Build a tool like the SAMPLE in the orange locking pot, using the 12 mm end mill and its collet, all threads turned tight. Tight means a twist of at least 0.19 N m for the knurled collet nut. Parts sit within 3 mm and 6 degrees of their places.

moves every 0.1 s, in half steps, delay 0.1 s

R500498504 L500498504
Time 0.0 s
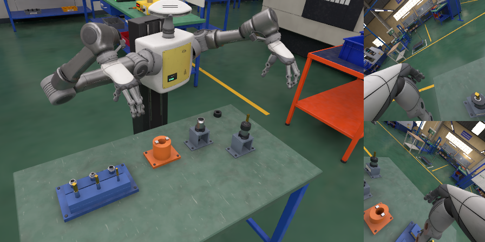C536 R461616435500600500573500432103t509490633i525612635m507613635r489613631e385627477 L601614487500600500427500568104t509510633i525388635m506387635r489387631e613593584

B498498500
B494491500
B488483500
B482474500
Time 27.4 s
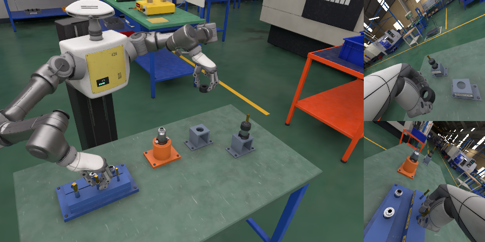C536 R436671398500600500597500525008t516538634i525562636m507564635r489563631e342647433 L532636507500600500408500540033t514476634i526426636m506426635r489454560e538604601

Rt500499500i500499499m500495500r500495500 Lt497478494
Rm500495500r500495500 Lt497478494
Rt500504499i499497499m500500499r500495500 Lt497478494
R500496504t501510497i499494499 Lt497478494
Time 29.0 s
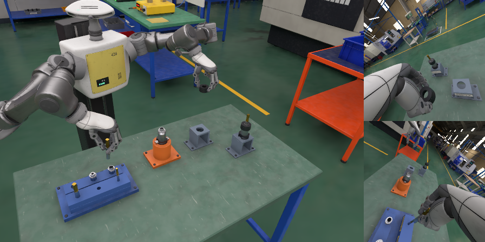C536 R448640411500600500597500525001t517541634i525558635m506561635r489554632e353632430 L532636507500600500408500540034t514476634i526426636m508426636r489454560e538604600

R572498586500500500500t500511496 Lt497478494
R572498584t500511496 Lt497478494
R574496584t500511497 Lt497478494
R574498586t500511497 L500498502t497478494
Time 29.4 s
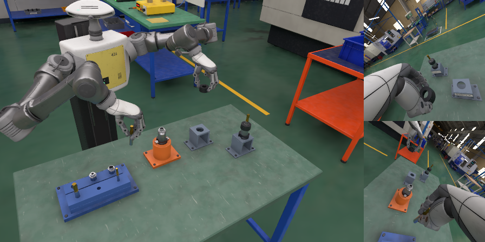C536 R464640429499600500597501525001t517542634i525557635m506561635r489554632e365634429 L532636507500600500408500540034t514476634i526426636m508426636r489454560e538604600

R572498584t500511497 Lt497478494
R568498580t500511496 Lt497478494
R559498571t500511496 Lt497478494
R548498558t500511496 Lt497478494
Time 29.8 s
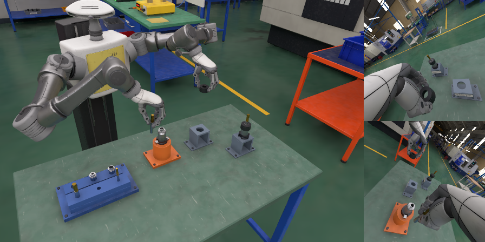C536 R480640446499600500597501525001t517542634i525557635m506561635r489554632e380634430 L532636507500600500408500540034t514476634i526426636m508426636r489454560e538604600

R533500541t500511496 Lt497478494
R520502526t500511496 Lt497478494
R507502515t500510496 Lt497478494
R500498504t500510497 Lt497478494
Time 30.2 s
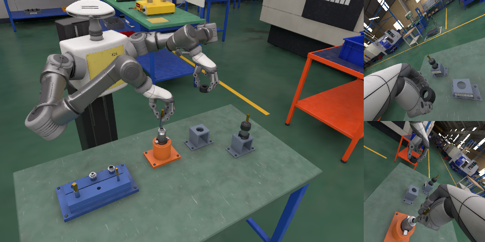C536 R487640454499600500597501525001t517542634i525557635m506561635r489554632e389634432 L532636507500600500408500540034t514476634i526426636m508426636r489454560e538604600

Rt499510497 Lt497478494
Rt499511497 Lt497478494
Rt499511496 Lt497478494
Rt499511496 Lt497478494
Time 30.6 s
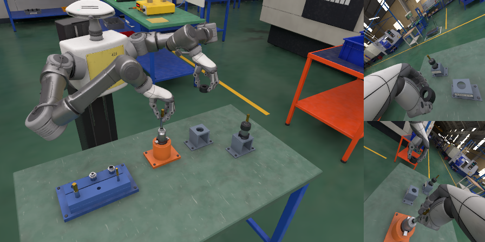C536 R487640454500600500597500525001t517541634i525557635m506561635r489554632e389635432 L532636507500600500408500540034t514476634i526426636m508426636r489454560e538604600

Rt499511496i498492497m501495498r500499500 Lt497478494m499510496
Rt499511496 Lt497478494
Rt499511497 Lt497478494
Rt499511497 Lt497478494
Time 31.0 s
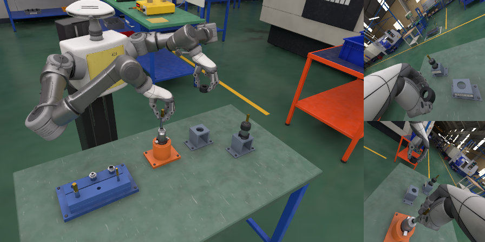C536 R487640454500600500597500525002t517541634i525557635m507561635r489553632e389635432 L532636507500600500408500540033t514476634i526426636m507426635r489454560e538604600

Rt499511496 Lt497478494m500510497
R496500500t499512496 Lt497478494
Rt499511496 Lt497478494
Rt499511496 Lt497478494
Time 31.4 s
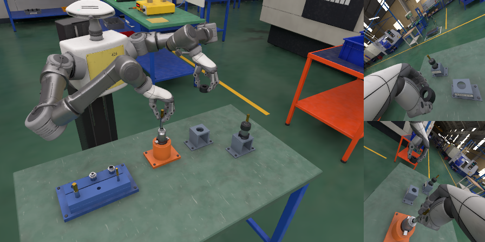C536 R487641454500600500597500525002t517541634i525557635m507561635r489553632e389635432 L532636507500600500408500540034t514476634i526426636m507426636r489454560e538604600

Rt499511496 Lt497478494
Rt499511496 Lt497478494
R498498502500500498500t499511496 Lt497478494
R498498504500500494500t499511496 Lt497478494
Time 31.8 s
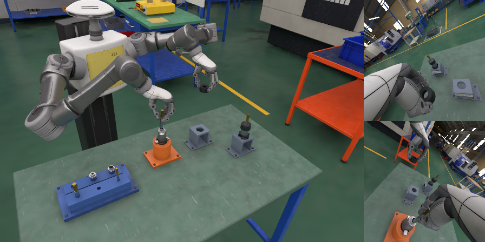C536 R487641454500600500597500525002t517541634i525557635m507561635r489553632e389635432 L532636507500600500408500540034t514476634i526426636m507426636r489454560e538604600

R498500504501500492500t499511496 Lt497479494
R498502504t499511496 Lt497479494
R498506502t499511497 Lt497478494
R498510502t499511497 Lt497478494
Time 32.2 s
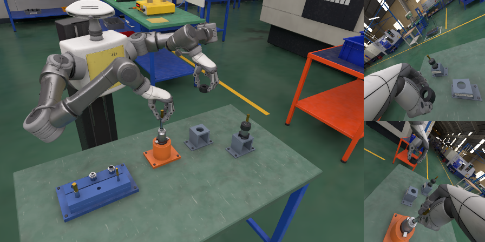C536 R487641455504600500597496525002t517541634i525557635m507561635r489553632e387637432 L532636507500600500408500540034t514476634i526426636m507426636r489454560e538604600

R498510502t499511497 Lt497478494
R498508502t499512496 Lt497478494
R498506502t499511496 Lt497478494
R498506502t499511496 Lt497478494
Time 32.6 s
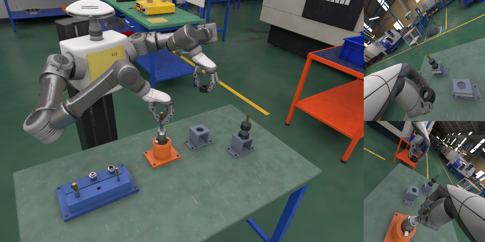C536 R487644454503600500597497525002t517541634i525557635m507561635r489553632e387638432 L532636507500600500408500540034t514476634i526426636m507426636r489454560e538604600

R498508502t499511496 Lt497478494
R498508502t499511496 Lt497478494
R498508502t499511496 Lt497478494
R498508502t499511496 Lt497478494
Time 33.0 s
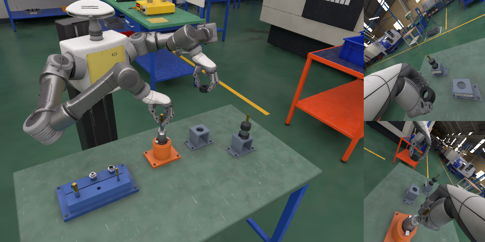C536 R487646454504600500597496525002t517541634i525557635m507561635r489553632e386640432 L532636507500600500408500540034t514476634i526426636m507426636r489454560e538604600

R500508502t499511496 Lt497479494
R500508502t499511497 Lt497479494i499510497
R498508502t499511497 Lt497478494
R498508502t499511497 Lt497478494
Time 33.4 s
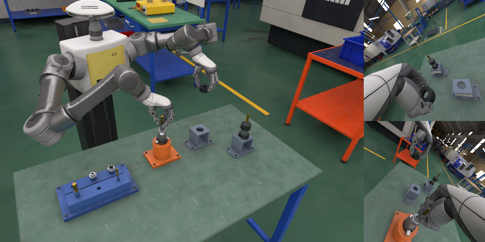C536 R487648455503600500597497525002t517541634i525557635m507561635r489553632e386641432 L532636507500600500408500540034t514476634i526426635m507426636r489454560e538604600

R498508502t499511496 Lt497479495
R498508502t499511496 Lt497479495
R498506502t499511496 Lt497479495
Rt498511496 Lt497478495
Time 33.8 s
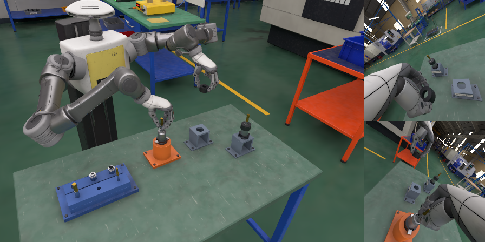C536 R487650455504600500597496525002t517541634i525557635m507561635r489553632e385642432 L532636507500600500408500540034t514476634i527426635m507426636r489454560e538604600

Rt498511496 Lt497478495
Rt498511496 Lt497478494
Rt498511496 Lt497478494
Rt499506499i499496499m500497499 Lt497478494
Rt500500501i500499500m500499500 Lt497479494
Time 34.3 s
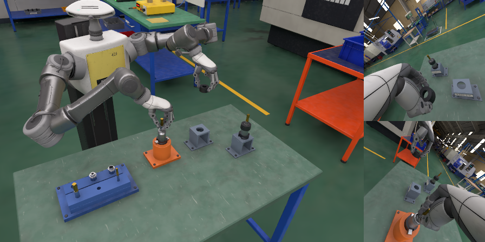C536 R487651455504600500597496525002t517541634i525557635m507561635r489553632e385643432 L532636507500600500408500540033t514476634i527426635m507426636r489454560e538604600

Rt500499500i500501500m500501500r500501500 Lt497479494
Lt497479494
Rt500500499i500501500m500501500r500502500 Lt497479494
Rt500499500i500502500m500501500r500502500 Lt497479494
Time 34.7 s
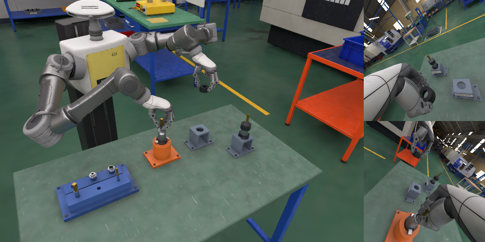C536 R487651455504600500597496525005t517539634i525558635m507562636r489554631e385643432 L532636507500600500408500540033t514476634i527426635m507426636r489454560e538604600

Rt499495500i500506500m500505500r500506500 Lt497479495
Rt499492499i501516500m500509499r500511500 Lt497479495
Rt498490499i499516499m500511499r500515500 Lt497479495
Rt499493500i500510500m500507500r500510500 Lt497478494
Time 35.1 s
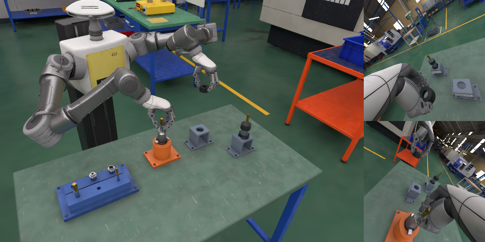C536 R487651455504600500597496525019t516533634i526568635m507569635r489562631e385643432 L532636507500600500408500540034t514476634i527426635m507426636r489454560e538604600

Rr500510500 Lt497478494
Lt497478494
Ri500499500r500504500 L492494493t497479494
L479488480t497479494e494488471
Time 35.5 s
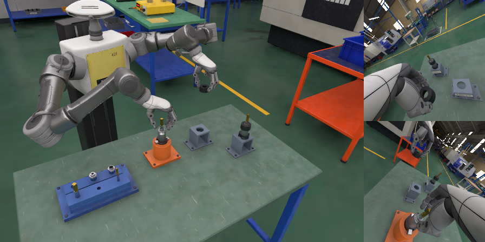C536 R487651455504600500597496525030t515528634i525574635m507574635r489574631e385643432 L532636507500600500408500540033t514476634i527426635m507426636r489454560e538604600

R498486502500502500500 L463488461t498479495e486472451
R498466502500506502500 L446492442t498479495e479466432
R494442500500510504500 L437496431t498479495e474476418
R490422497500514504500 L434498425t498478495e467474413
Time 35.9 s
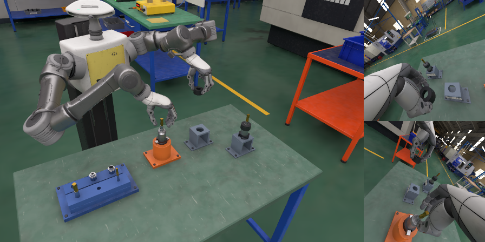C536 R487646455502600500598498522030t515528634i525574635m507574635r489574631e386640432 L523634497500600500408500540034t514476634i527426635m507426636r489454560e535599591

R473424488500518502500 L434498425t498478494e459468413
R444442476500522502500 L432496424t498478494e457478412
R421466464500524502500 L432496424t498479494e455492412
R411484457500522500500 L432496424t498479494e451496414
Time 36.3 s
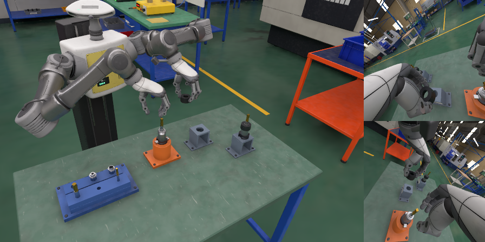C536 R478632450500600500600500507030t515528634i525574635m507574635r489574631e383630431 L508634479500600501408500540033t514476634i527426635m507426636r489454560e527593572

R411494457500522500500 L434498425t498479494
R411496459500522502500 L436498427t498479494
R411496459500522502500 L443498437t498479495
R411496459500522502500 L454498448t498479495
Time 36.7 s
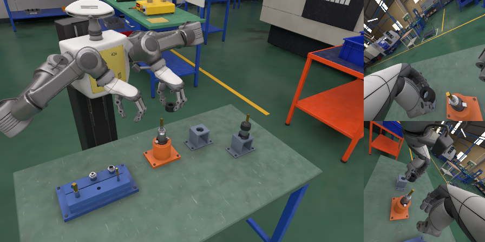C536 R460631441501600500600499492030t515528634i525574635m507574635r489574631e363629429 L496634464500600501408500540033t514476634i527426635m507426636r489454560e515592553

R413496461500520502500 L467502463t498479495
R417496463500520500500 L479510480t498479494
R426496466500518500500 L490512493t498478494
R438496473500516502500 Lt498478494
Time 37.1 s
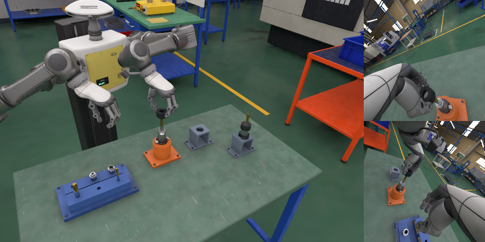C536 R439631431501600500597499474030t515528634i525574635m507574635r489574631e341626432 L487636455500600500408500540033t514476634i527426635m507426636r489454560e507593544

R451496480500512502500 Lt498479495
R467496485500508502500 L502498504t498479495m499511496
R481496492 Lt498479495
R492498499500502502500 Lt498479494
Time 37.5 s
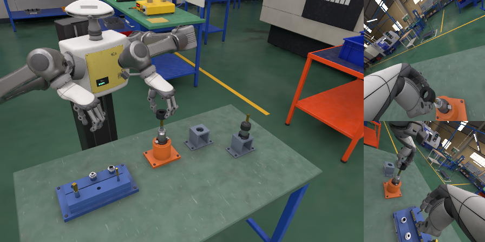C536 R430630426501600500594500467030t515528634i525574635m507574635r489574631e329623436 L487637454500600500408500540033t514476634i527426635m507426636r489454560e507594544

Lt498478495
Lt498478495
Lt498478495
Lt498478494
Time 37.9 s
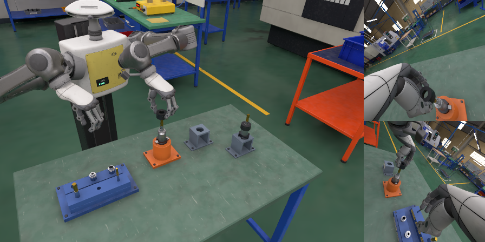C536 R429630426500600500594500466030t515528634i525574635m507574635r489574631e328623436 L488637454500600500408500540033t514476634i527426635m507426635r489454560e507594544

Lt498478494
Lt498478494
Lt498479494
Lt498479494
Lt498479494
Lt498479494
L500500502t498479495
L500518504t498479495
L500536504t498479495m500510497
